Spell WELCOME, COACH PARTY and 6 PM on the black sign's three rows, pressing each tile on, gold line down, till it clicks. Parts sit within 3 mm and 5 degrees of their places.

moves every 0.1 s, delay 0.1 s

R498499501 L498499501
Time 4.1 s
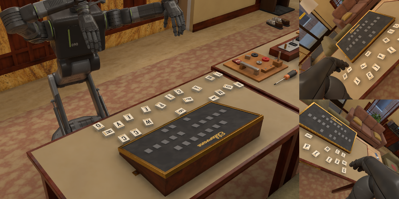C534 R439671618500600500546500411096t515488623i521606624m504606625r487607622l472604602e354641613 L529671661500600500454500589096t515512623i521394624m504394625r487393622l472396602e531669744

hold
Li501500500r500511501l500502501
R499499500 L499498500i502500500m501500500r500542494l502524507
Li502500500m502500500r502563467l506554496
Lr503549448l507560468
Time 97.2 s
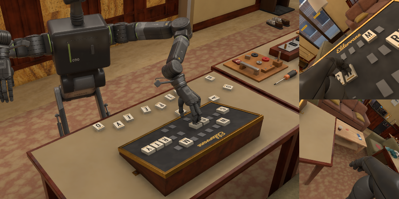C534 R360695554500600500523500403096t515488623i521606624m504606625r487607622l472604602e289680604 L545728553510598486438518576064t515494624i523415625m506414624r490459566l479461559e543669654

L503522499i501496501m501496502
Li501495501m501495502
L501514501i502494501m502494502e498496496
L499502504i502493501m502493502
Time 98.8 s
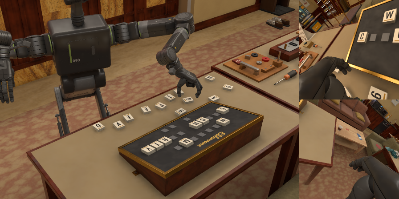C534 R360695552500600501523501403096t515488623i521606624m504606625r487607622l472604602e289680604 L549728602502600497400501492066t515494624i524413625m507412625r490459566l479461559e547669676

L505520532502479501500
L502516517
L501511508501497500500
L500505502
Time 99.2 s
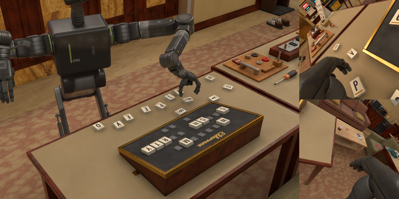C534 R360695553500600500523501403096t515488623i521606624m504606625r487607622l472604602e289680604 L551736616501600499407500463066t515494624i524413625m507412625r490459566l479461559e548673681

hold
L500500500
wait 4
L501500499
hold
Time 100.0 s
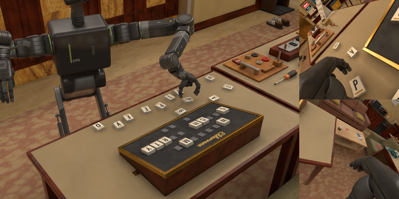C534 R360695553500600500523501403096t515488623i521606624m504606625r487607622l472604602e289680604 L551737616501600499407500463066t515494624i524413625m507412625r490459566l479461559e548673681

hold
hold
L499507501501500501500t500497500i500504500m500503500
L499514501t500494500i500506500m500505500
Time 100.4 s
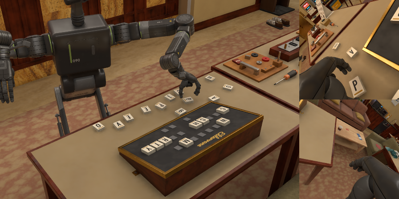C534 R360695553500600500523501403096t515488623i521606624m504606625r487607622l472604602e289680604 L551738616501600499407500463066t515494624i524413625m507412625r490459566l479461559e548673681

L499516501i500506500m500505500
L500512500t500495500i500506500m500505500
L500508500t500496500i500505500m500505500
L500504500t500496500i500505500m500505500
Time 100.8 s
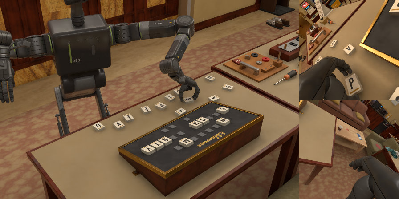C534 R361695553500600500523501403096t515488623i521606624m504606625r487607622l472604602e289680604 L551744616500600500407500463052t515487624i524421625m507419625r490459566l479461559e548675679

Lt500496500i500505500m500505500
L500500501t500496500m500505500
Lt500496500i500504500m500505500
Lt500501500i500499500m500505500
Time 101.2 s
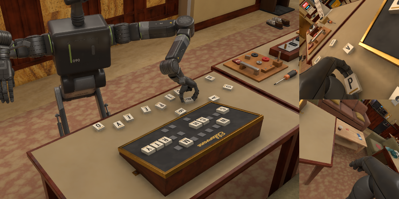C534 R360695553500600500523501403096t515488623i521606624m504606625r487607622l472604602e289680604 L551745616500600500407500462044t515484624i524425625m507425625r490459566l479461559e548675679

Lt501492499i499502500m500503499
Lt501483497i499506499m500506498r500500497l500499498
Lt502475495i499510498m499509497l501500497
Lt501478495i499510498m499510496r500500497l501499497
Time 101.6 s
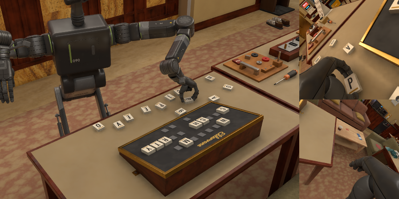C534 R360695553500600500523501403096t515488623i521606624m504606625r487607622l472604602e289680604 L551745616500600500407500463041t515482624i524426625m507426625r490459564l479461558e548675679

Lt501477495i499512498m499512496r500500497l501499497
L500494500r500500497
L499485499m500512497r500500497l500500498
L497476488499506499500
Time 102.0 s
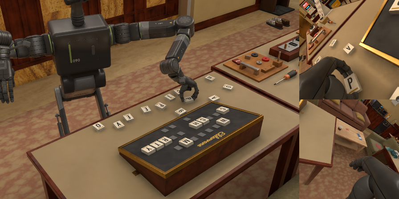C534 R361695553500600501523501403096t515488623i521606624m504606625r487607622l472604602e289680604 L551743616500600500407500463041t515482624i524426625m506426625r490459560l479460555e548675679

L492472469498516497500r500499497l500500498e498487487
L489473453497523496500e496482476
L487477445497526496500e494483469
L487481444497526495500r499499498l500499499e494486471
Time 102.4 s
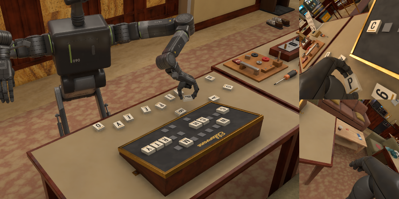C534 R360695553499600500523501403096t515488623i521606624m504606625r487607622l472604602e289680604 L548733602503600497401503485041t515482624i524426625m506426625r490459557l479460553e547670674

L487483444497526495500e492487470
L487485443497526494500
L487487443497525494500r500499499l500499499
L487488442498525494500
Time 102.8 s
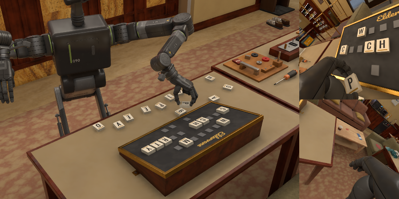C534 R360695552499600501523501403096t515488623i521606624m504606625r487607622l472604602e289680604 L543726579509599492403510522041t515482624i524426625m506426625r490458556l478459552e544665661

L487489442498526494500e489496471
L487490441498526493500e487496470
L488493442498526493500e486499469
L489497444499525492500e486501470
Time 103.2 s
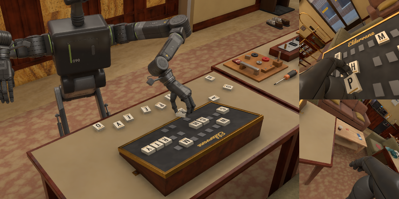C534 R360695552499600501523501403096t515488623i521606624m504606625r487607622l472604602e289680604 L537722554514598486418519554041t515482624i524426625m506426625r490457555l478458551e539663649

L491500448499523493500e485503472
L494505460499517495500e488508476
L498509474499509497500e492510483
L501508488e495506490
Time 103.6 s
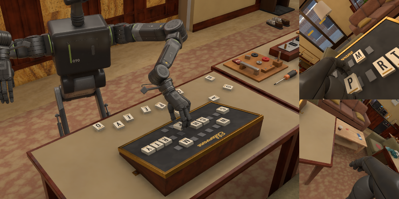C534 R360695552500600501523501403096t515488623i521606624m504606625r487607622l472604602e289680604 L534723534518597482439525575041t515482624i524426625m506426625r490457555l478458551e533664637

Le498504495
hold
hold
hold
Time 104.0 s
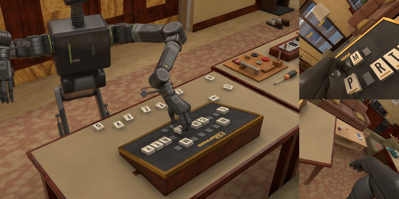C534 R360695552500600501523501403096t515488623i521606624m504606625r487607622l472604602e289680604 L534725532518597481439526575041t515482624i524426625m506426625r490457555l478458551e532665634

hold
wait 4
L501503502
L502507501
L502508501
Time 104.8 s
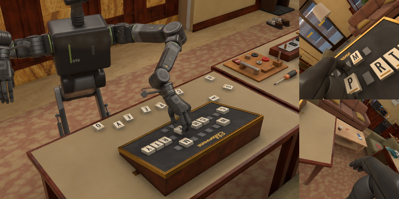C534 R360695552500600501523501403096t515488623i521606624m504606625r487607622l472604602e289680604 L535726532518597481439526575041t515482624i524426625m506426625r490457555l478458551e532666635

L502506500
L501506500
L501506500
hold
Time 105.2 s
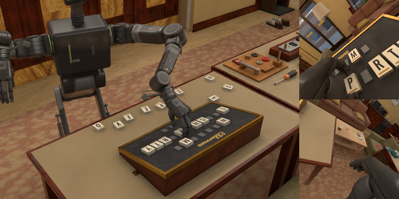C534 R360695552500600501523501403096t515488623i521606624m504606625r487607622l472604602e289680604 L535728532518596481439526575041t515482624i524427625m506427625r490457555l478458551e532668634

hold
hold
L501501501t501488498i499506499m500506498
L501498502t501500500i500500501m500501500
Lt500501500i500499500m500499500
